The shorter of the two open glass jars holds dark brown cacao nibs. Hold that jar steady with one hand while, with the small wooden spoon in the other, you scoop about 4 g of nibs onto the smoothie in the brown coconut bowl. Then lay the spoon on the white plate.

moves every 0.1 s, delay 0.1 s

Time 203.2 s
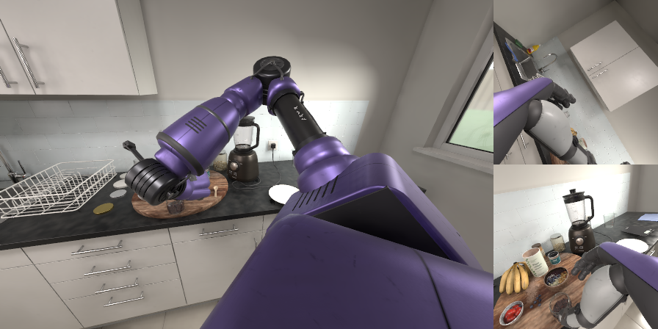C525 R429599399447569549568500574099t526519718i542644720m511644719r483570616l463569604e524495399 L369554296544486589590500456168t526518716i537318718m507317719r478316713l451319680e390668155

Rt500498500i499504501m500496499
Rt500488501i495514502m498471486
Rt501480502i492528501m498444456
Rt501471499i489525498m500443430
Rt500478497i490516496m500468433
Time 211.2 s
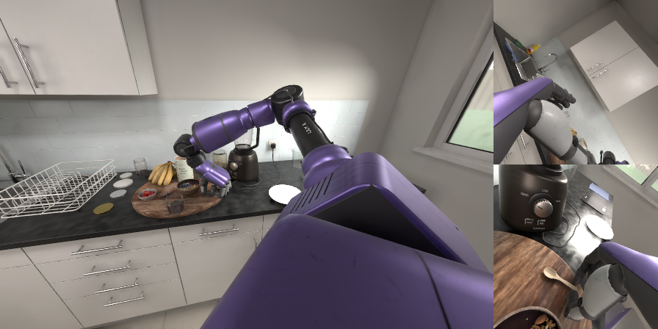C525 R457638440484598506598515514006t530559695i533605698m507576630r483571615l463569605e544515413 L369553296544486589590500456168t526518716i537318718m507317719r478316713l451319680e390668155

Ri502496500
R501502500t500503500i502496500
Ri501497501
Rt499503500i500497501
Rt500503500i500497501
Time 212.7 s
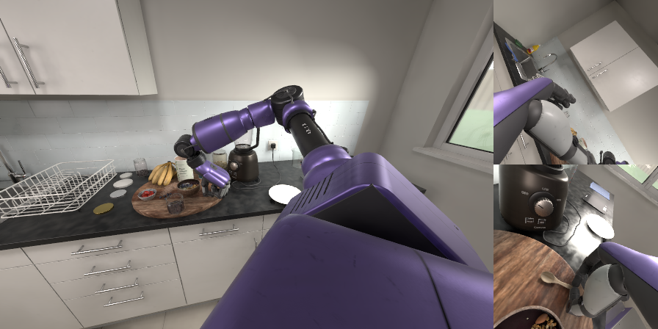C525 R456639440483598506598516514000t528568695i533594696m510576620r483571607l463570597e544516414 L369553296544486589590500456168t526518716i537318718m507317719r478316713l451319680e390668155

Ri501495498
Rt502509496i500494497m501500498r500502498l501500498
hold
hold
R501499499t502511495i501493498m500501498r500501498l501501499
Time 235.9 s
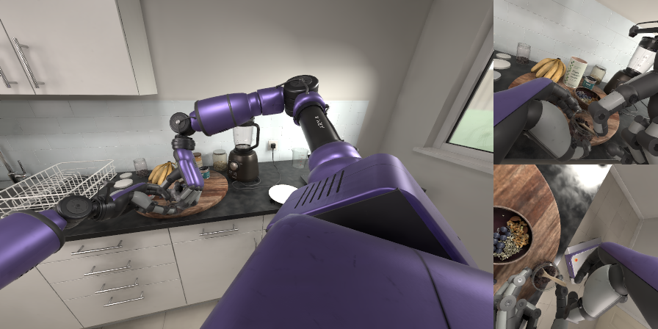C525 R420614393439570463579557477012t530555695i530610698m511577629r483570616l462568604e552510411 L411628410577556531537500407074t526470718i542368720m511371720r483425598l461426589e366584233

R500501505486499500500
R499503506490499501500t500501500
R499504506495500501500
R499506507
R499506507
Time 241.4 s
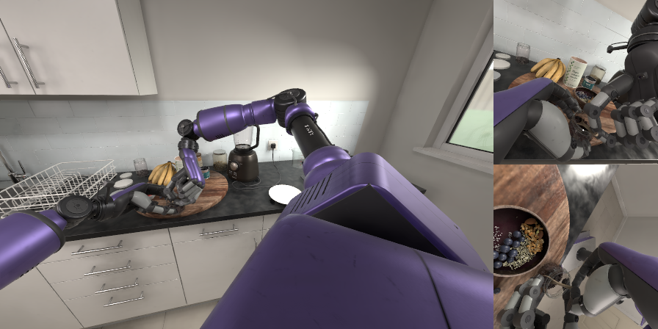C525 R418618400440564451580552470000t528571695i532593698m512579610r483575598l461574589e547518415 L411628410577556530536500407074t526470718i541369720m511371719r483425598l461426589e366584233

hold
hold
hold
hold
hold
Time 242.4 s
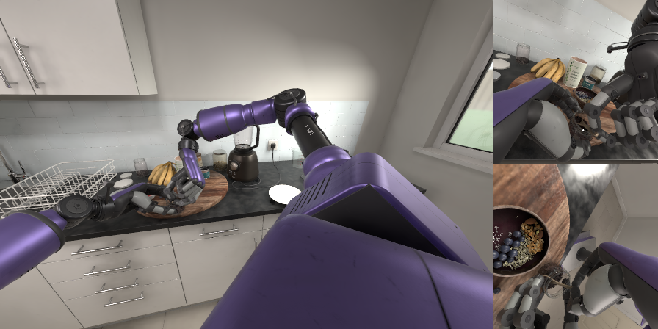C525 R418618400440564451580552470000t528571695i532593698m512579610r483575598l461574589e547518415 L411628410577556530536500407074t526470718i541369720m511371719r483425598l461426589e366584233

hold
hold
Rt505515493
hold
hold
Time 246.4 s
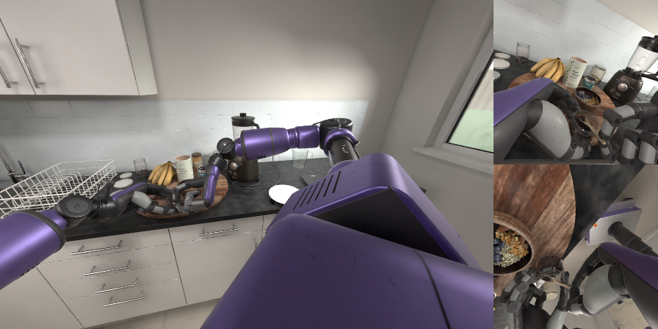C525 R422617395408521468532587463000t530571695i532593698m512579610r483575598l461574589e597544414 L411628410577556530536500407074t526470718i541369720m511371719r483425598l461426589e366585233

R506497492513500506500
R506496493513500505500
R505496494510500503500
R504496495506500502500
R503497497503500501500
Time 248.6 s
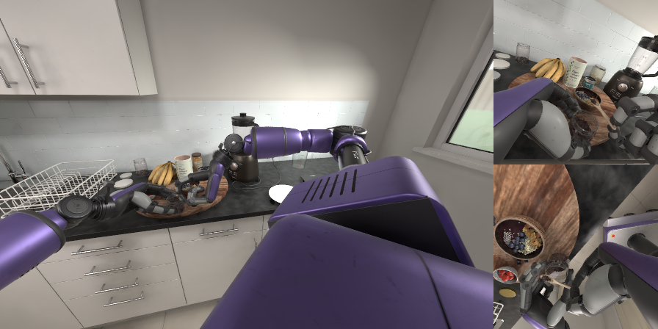C525 R425606403405520478525595479000t530571695i532593698m512579610r483575598l461574589e607550410 L411628410577556530536500407075t526470718i541369720m511371719r483425598l461426589e366584233

R504491527498505499500
R504496527498505500500e486491505
R504500527498506500500
R504506527498506499500t503515492
R503509526498506499500
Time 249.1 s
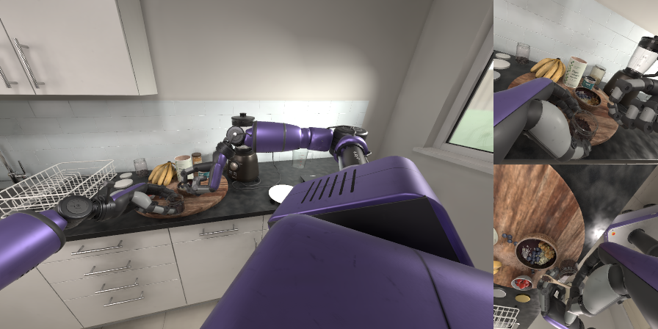C525 R426604418403521485525593472000t530571695i532593698m512579610r483575598l461574589e607550410 L411628410577556530537500407074t526470718i541369720m511371719r483425598l461426589e366584233

R503512523497505500500
R504514521497505501500
R504510516494506503500
R503504510490506505500
R502499506488505507500
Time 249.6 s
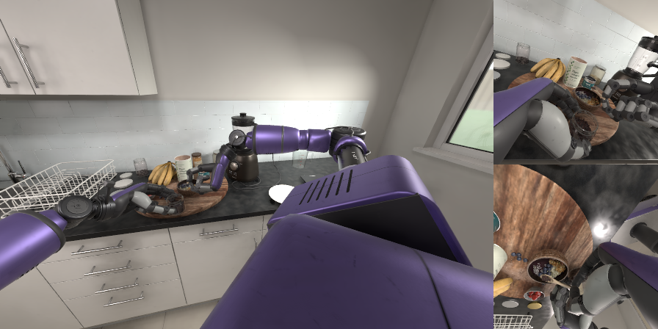C525 R427610429402519491521591463000t530571695i532593698m512579610r483575598l461574589e607551410 L411628410577556530537500407074t527470718i541369720m511371719r483425598l461426589e366584233

R501496503486505509500
R501495503486506510500
R502494502486506510500
R502494502486507510500
R502494503486508511500 Lt499484498
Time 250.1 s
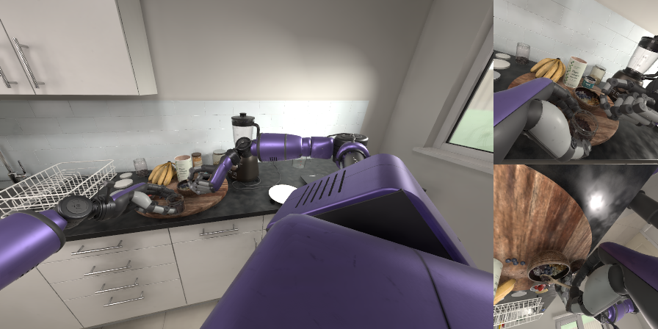C525 R426607433400501500501578437000t530571695i532593698m512579610r483575598l461574589e612560408 L411628410577556530537500407074t527470718i541369720m511371719r483425598l461426589e366584233

R502495503487508511500
R502494503487508510500
R502493502487508510500
R502493502486508509500
R502493503486509508500
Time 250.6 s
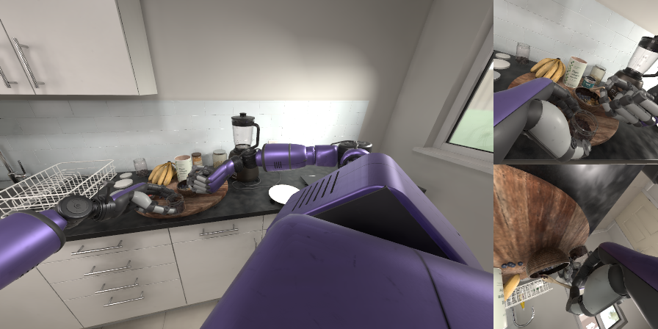C525 R425604436402487516479560422000t530571695i532593698m512579610r483575598l461574589e615565406 L411628410577556530536500407074t526470718i541368720m511371719r483425598l461426589e366584233

R502492504487510507500
R502491503488509507500
R502489502489507506500
R503487499493504503500
R503485495497499501500
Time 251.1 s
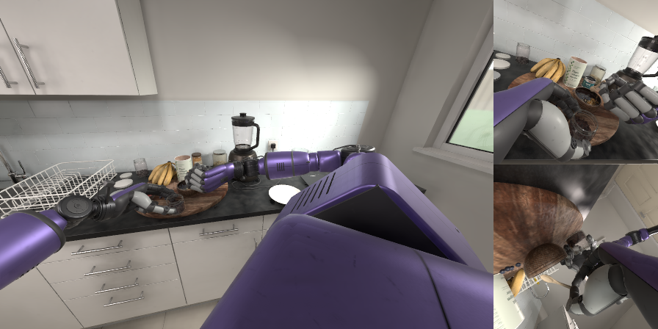C525 R425600441409481537458535416000t530571695i532593698m512579610r483575598l461574589e619568404 L411628410577556530537500407074t526470718i541369720m511371719r483425598l461426589e366584233

R503485488500493498500
R502489482501488495500
R501492478502485494500
R501493475502483493500
R500493474502483493500
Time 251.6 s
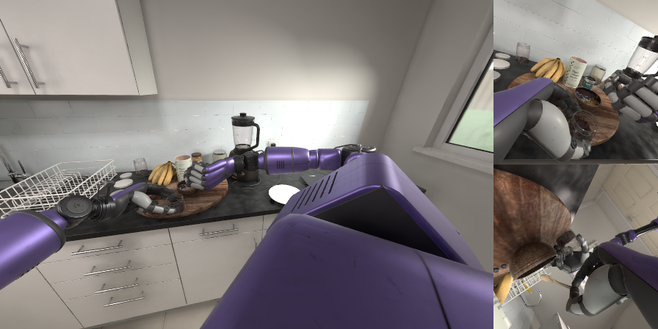C525 R425596434404487525472536411000t530571695i532593698m512579610r483575598l461574589e618567405 L411628410577556530536500407074t526470718i541368720m511371719r483425598l461426589e366584233

R500493475501483493500
R499493475501483493500
R499493475502483492500
R498493474502482492500
R498493474502482492500
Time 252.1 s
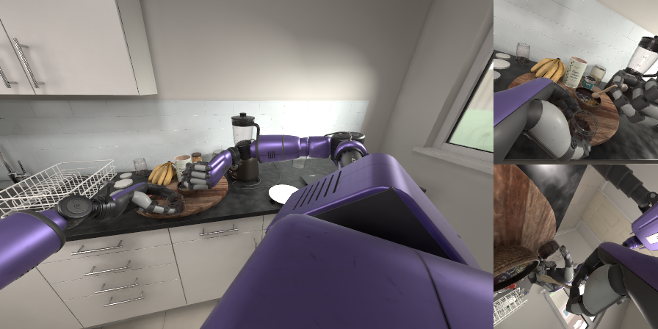C525 R424594418400501490510540409000t530571695i532593698m512579610r483575598l461574589e603551412 L411628410577556530537500407074t526470718i541368720m511371719r483425598l461426589e366584233

R497494475502483493500t502515493i503486492
R497494475502483493500
R497494475502483493500
R497496477502484493500
R497500480501486493500
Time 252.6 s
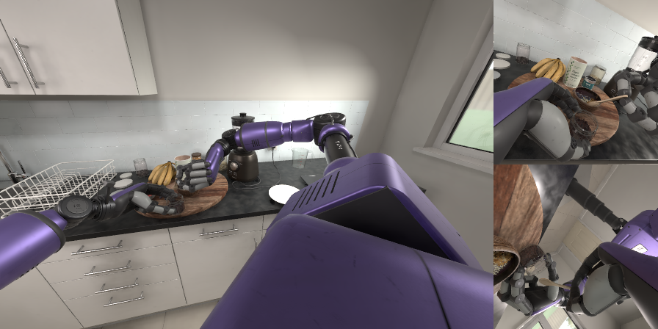C525 R424592405408513462540540417000t529571695i533593698m512579610r483575598l461574589e586537416 L411628410577556530537500407074t526470718i541368720m511371719r483425598l461426589e366584233

R497504483500489495500
R498511489500493497500
R499517496499497498500
R500521501498500499500
R500522503498501499500
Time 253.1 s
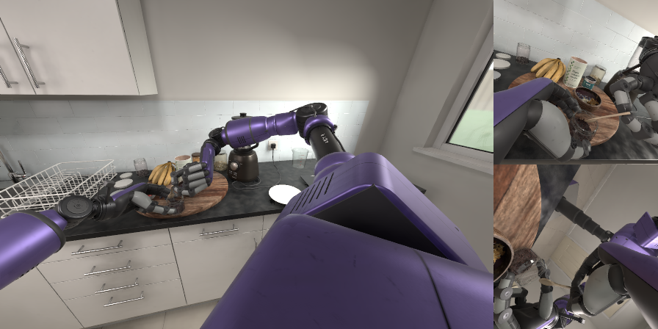C525 R423597398418521447557536426000t529571695i533593698m512579610r483575598l461574589e570530418 L411628410577556530537500407074t526470718i541368720m511371719r483425598l461426589e366584233

R500522502498501499500
R500521502498500499500e467501503
R500519503e468499502
R499515504e471501502
R499513504e472502502
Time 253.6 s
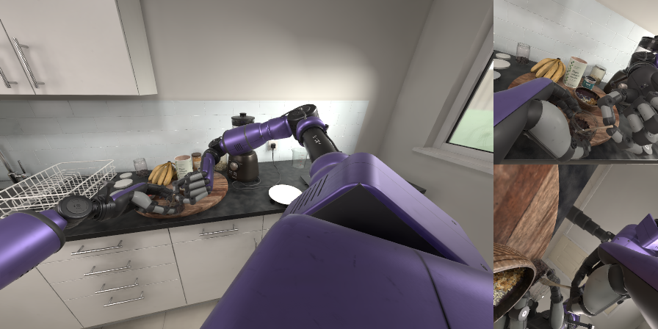C525 R422609399418519446558531425000t529571695i533593698m512579610r483575598l461574589e563532419 L411628410577556530537500407074t526470718i541368720m511371719r483425598l461426589e366584233

R499511505502501500500e472499501
R497508507506501502500e475493499
R497505508510501504500e484491498
R500502503514501506500
R503502497516501506500
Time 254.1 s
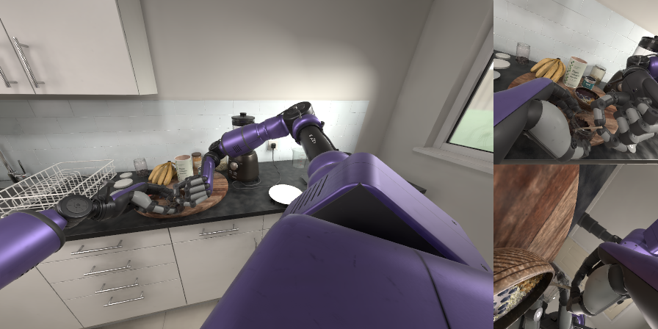C525 R420615403417519447556539427000t529571695i533593698m512579610r483575598l461574589e559530418 L411628410577556530536500407074t526470718i541368720m511371719r483425598l461426589e366584233

R506502493517501506500
R507501491518500507500
R508500490518500507500
R508499490517500506500
R508498490516500505500e512498497
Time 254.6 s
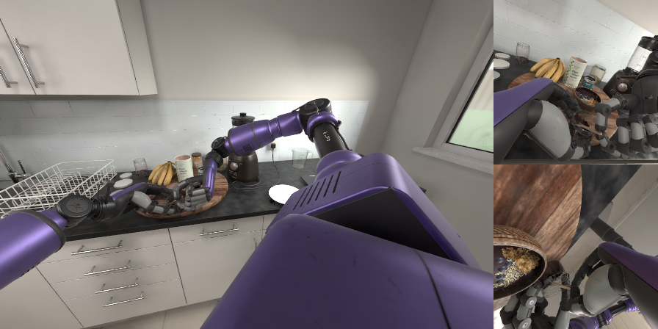C525 R421617400413522455546568443000t529571695i533593698m512579610r483575598l461574589e576527416 L411628410577556530536500407074t526470718i541368720m511371719r483425598l461426589e366584234

R508498489516500505500
R508499489516500506500
R507498490516500506500
R507496491516500506500
R507492492514499505500
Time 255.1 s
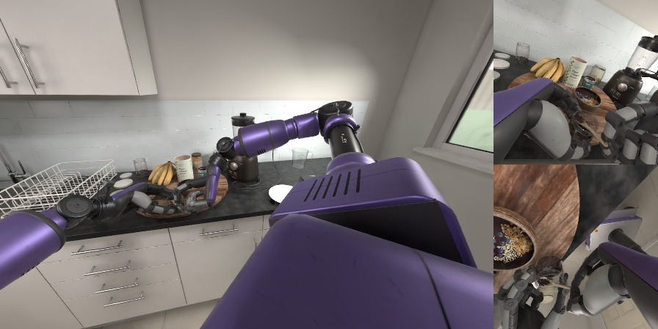C525 R423617395409521464533590470000t529571695i533593698m512579610r483575598l461574589e595528411 L411628410577556530536500407074t526470718i541369720m511371719r483425598l461426589e366585234

R507491494511499503500
R505492497507500501500
R504496498503500500500
Rt504514493
hold
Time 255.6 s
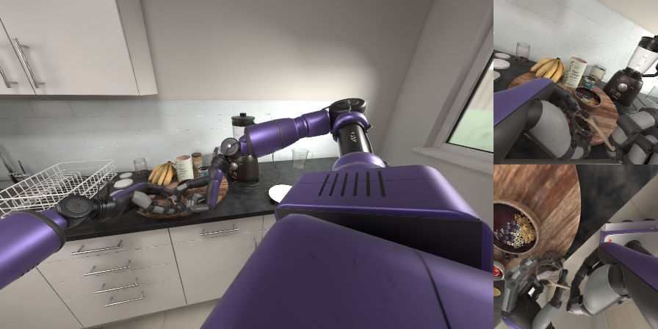C525 R425614393408521467527595485000t529571695i533593698m512579610r483575598l461574589e599525408 L411628410577556530536500407074t526470718i541368720m511371719r483425598l461426589e366584233

hold
hold
hold
hold
R503497502500501500500
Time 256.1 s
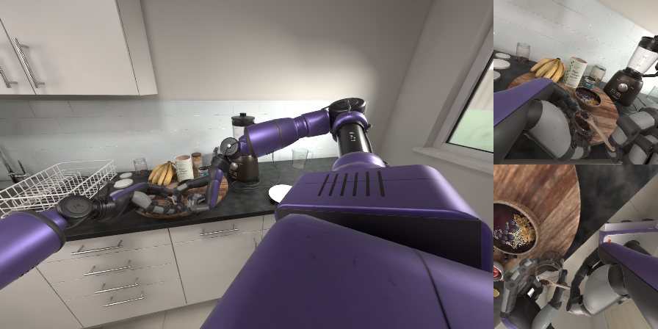C525 R425614393408521466528595484000t529571695i533593698m512579610r483575598l461574589e598525408 L411628410577556530536500407074t526470718i541368720m511371719r483425598l461426589e366584233

R504496504500502500500
R504494508500503500500
R505493511499504499500
R505490516499505499500
R506490521498506499500
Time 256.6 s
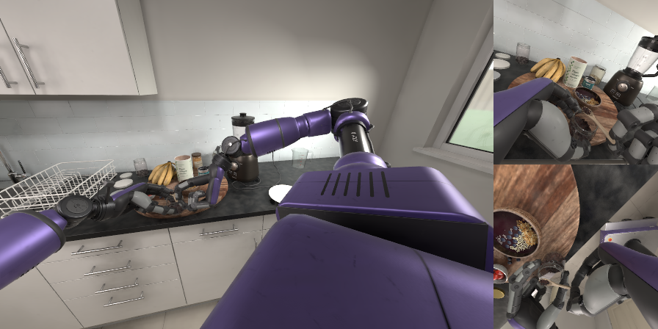C525 R425612397407522471528594481000t529571695i533593698m512579610r483575598l461574589e601525407 L411628410577556530536500407074t526470718i541368720m511371719r483425598l461426589e366584233

R507490525498508499500
R507491527498509499500
R507493527498509499500
R506495528498509499500
R507499529498509498500
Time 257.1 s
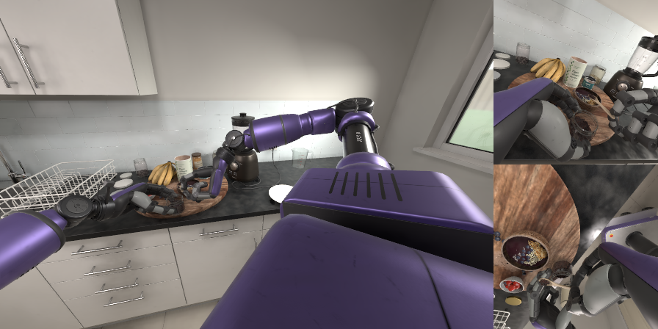C525 R427608412404523483527593473000t529571695i533593698m512579610r483575598l461574589e604524406 L411628410577556530536500407074t526470718i541368720m511371719r483425598l461426589e366584233

R507500529498509499500
R506502527498509499500
R506504526497509500500
R505503521495508501500
R505500516492508503500
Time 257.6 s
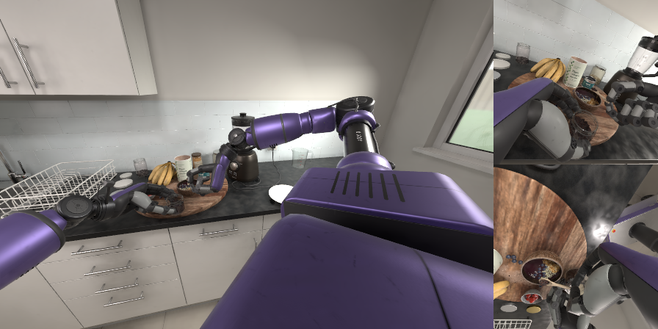C525 R429610426403524495524591465000t529571695i533593698m512579610r483575598l461574589e604524406 L411628410577556530537500407074t526470718i541368720m511371719r483425598l461426589e366584233

R505497510488507505500
R506495506486506507500
R505494504485505509500e502533507
R505493504485506510500e501535506
R505493502485506510500t505514493e506549504
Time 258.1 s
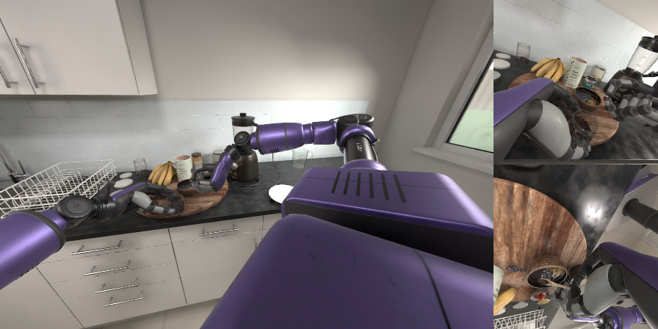C525 R429608432401515502511581443000t529571695i533593698m512579610r483575598l461574589e609541407 L411628410577556530537500407074t526470718i541368720m511371719r483425598l461426589e366584233

R504493501485507510500e504544503
R505494501485508510500e504522500
R503493499486508511500 Lt501485498i500508498
R503492499486509510500
R504492500486509509500
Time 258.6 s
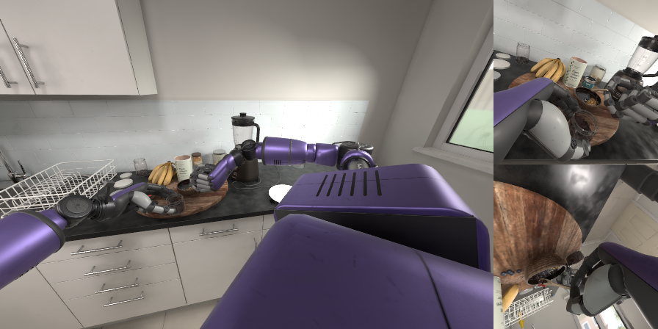C525 R428605436401501513490562422000t529571695i533593698m512579610r483575598l461574589e616567406 L411628410577556530536500407074t526470718i542368720m511371719r483425598l461426589e366584233

R504492500486509508500 Lt500483498i499509499
R503492499486509507500
R502492499486509506500
R502490499488509505500
R503487498492506504500
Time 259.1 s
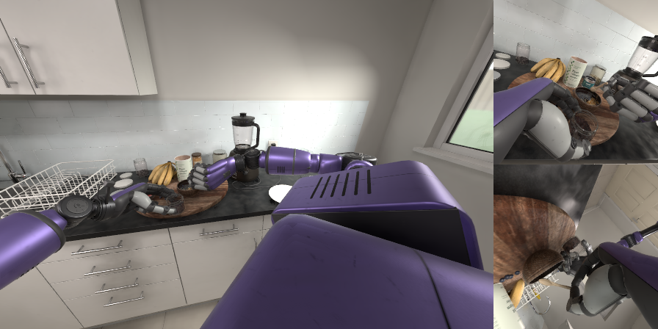C525 R427601440406495533468536413000t529571695i533593698m512579610r483575598l461574589e620577402 L411628410577556530536500407074t526470718i542368719m511371719r483425598l461426589e366584233

R504485493495501502500
R504486488498495499500
R504488481501489497500
R504489476502485495500
R504491474502483494500
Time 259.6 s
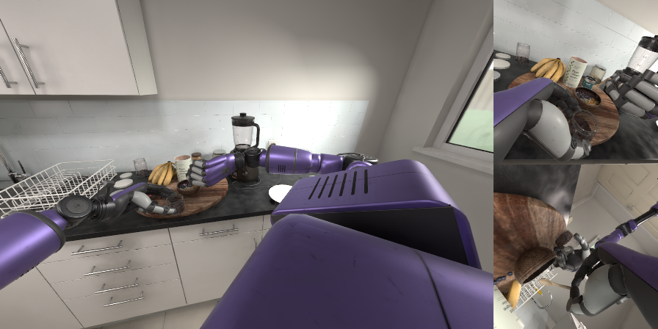C525 R427596437405499530471529409000t529571695i533593698m512579610r483575598l461574589e619574404 L411628410577556530536500407074t527470718i542368719m512371719r483425598l461426589e366584233

R503491475503483493500
R502490475503483493500
R500490474503483492500e450408517
R497493474503483492500
R496494475503483492500
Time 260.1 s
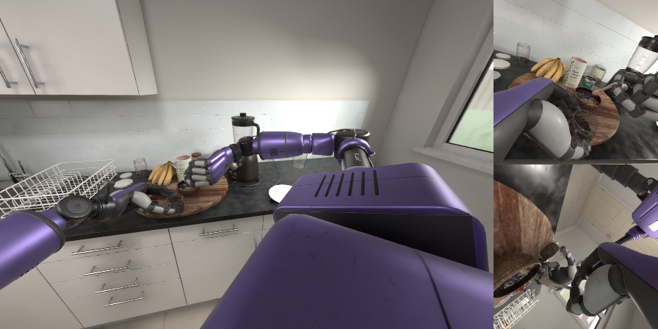C525 R426594423400510499505535406000t529571695i533593698m512579610r483575598l461574589e604542410 L411628410577556530536500407074t526470718i542368719m511371719r483425598l461426589e366584233

R497496475503482492500
R498495475503482492500
R496494475503483492500
R495494475503483492500
R495495476503483493500
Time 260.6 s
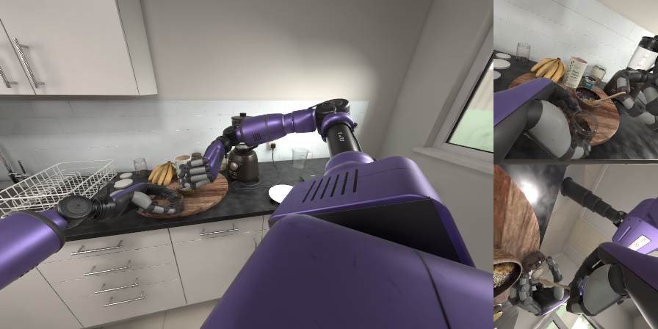C525 R425593409407523471536536414000t529571695i533593698m512579610r483575598l461574589e585525413 L411628410577556530537500407074t526470718i542368719m511371719r483425598l461426589e366584233

R495498479502485494500
R496502482501488495500
R498509488500492496500t506514494i502485491
R499516495
R500520500499499499500
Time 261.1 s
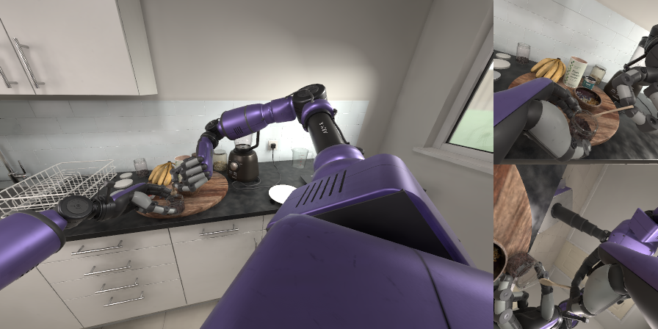C525 R423594399421533449560532427000t529571695i533593698m512579610r483575598l461574589e563514413 L411628410577556530537500407074t526470718i542368719m511371719r483425598l461426589e366584233

R500521502498500499500
R499521503498501499500
R499521503498501499500
R500520503
R499517504500501499500
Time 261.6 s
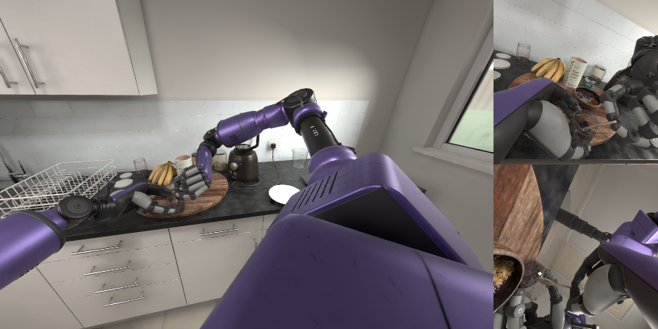C525 R422606399422533447562528427000t530571695i533593698m512579610r483575598l461574589e556519415 L411628410577556530537500407074t526470718i542368719m511371719r483425598l461426589e366584233

R498514504
R498512505501501500500
R498508507505501503500
R498505507510501506500
R500503503514501507500
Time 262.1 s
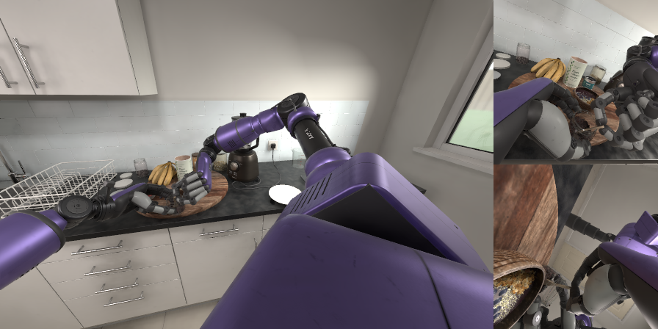C525 R420614403421533448561532428000t530571695i533593698m512579610r483575598l461574589e554522416 L411628410577556530536500407074t526470718i542369719m512371719r483425598l461426589e366584233

R503503497516501508500
R506502493516501509500
R509502491516500509500
R510501490516500508500
R509499490516500507500
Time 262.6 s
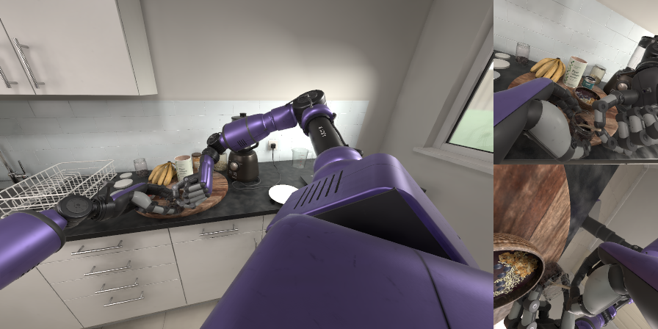C525 R421617401415531458552562441000t530571695i533593698m512579610r483575598l461574589e572519414 L411628410577556530536500407074t526470718i542369719m511371719r483425598l461426589e366585234

R509498490516500507500
R510498490516500507500
R510499490516499507500
R509499491515499508500
R508497492515500507500
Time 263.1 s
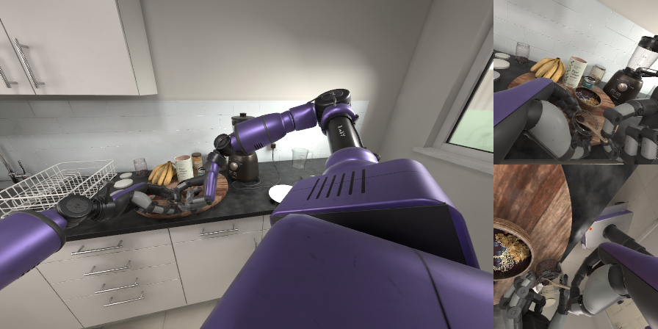C525 R423617397410527467539583461000t530571695i533593698m512579610r483575598l461574589e587518410 L411628410577556530536500407074t526470718i542368719m511371719r483425598l461426589e366585234

R508494492514500506500
R506492494510500504500
R505493496506500502500
R504496499503500500500
hold
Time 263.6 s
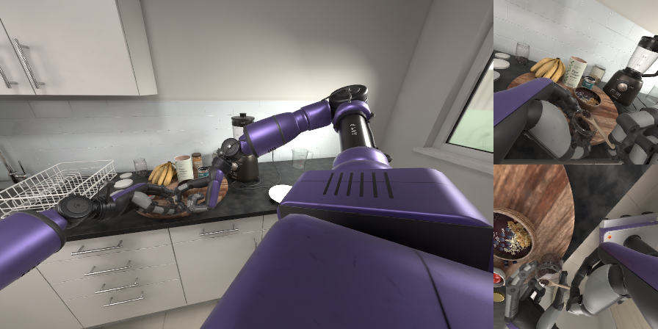C525 R425614394406521473527594481000t530571695i533593698m512579610r483575598l461574589e597514405 L411628410577556530536500407074t526470718i542368719m512371719r483425598l461426589e366585233

hold
hold
hold
hold
R502498501
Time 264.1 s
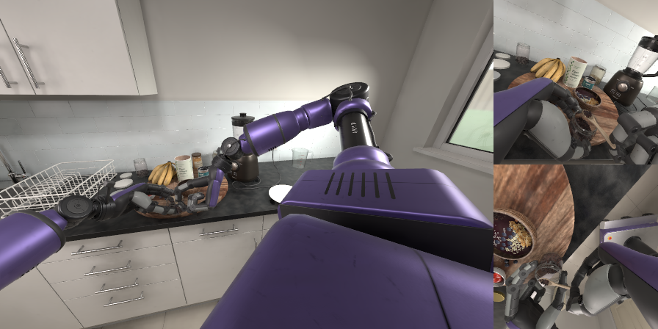C525 R425614394406523473528594481000t530571695i533593698m512579610r483575598l461574589e596513405 L411628410577556530536500407074t526470718i542368719m512371719r483425598l461426589e366584233

R503496503500501500500
R504494507500502500500
R504492511499503500500
R504491516499504499500
R504491521499505499500
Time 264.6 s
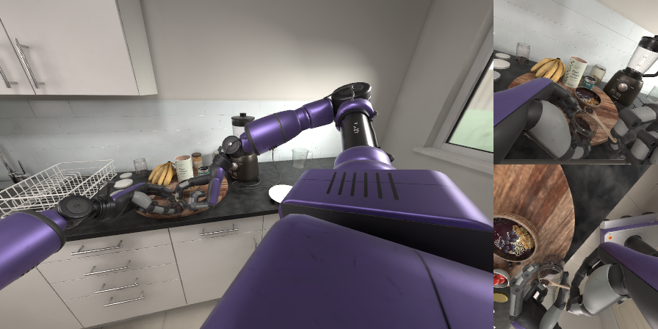C525 R426612398406522476528594479000t530571695i533593698m512579610r483575598l461574589e598513404 L411628410577556530536500407074t526470718i542368719m512371719r483425598l461426589e366584233

R505490524498506499500e488496503
R506492526498507499500
R505494528498508500500
R505496528498508500500
R505499529498508499500
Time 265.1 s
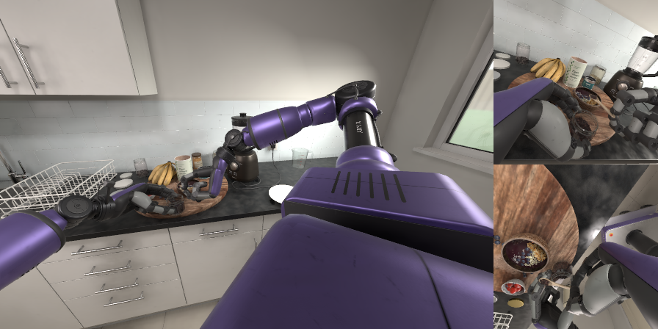C525 R427608411404523485527592473000t530571695i533593698m512579610r483575598l461574589e600512403 L411628410577556530536500407074t526470718i542368719m512371719r483425598l461426589e366584233

R505501528498507499500
R504503527498507499500
R505504525498508500500
R504503520495507502500
R504500515492507504500
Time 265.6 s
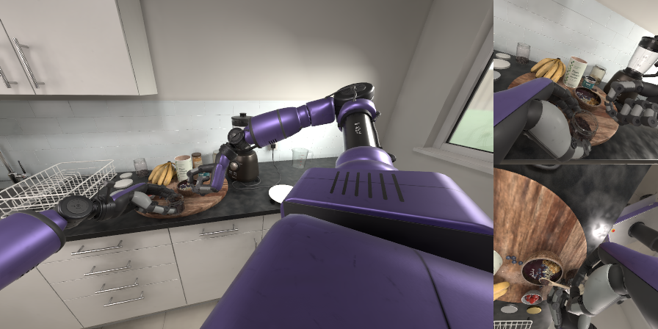C525 R429610426403525496524590465000t530571695i533593698m512579610r483575598l461574589e600514403 L411628410577556530537500407074t526470718i542368719m512371719r483425598l461426589e366584233

R504498510488506506500
R504495506486505508500e502537512 Lt501484498
R504494503485505509500t507514494
R503493503485506509500
R503493503486507509500e502533507
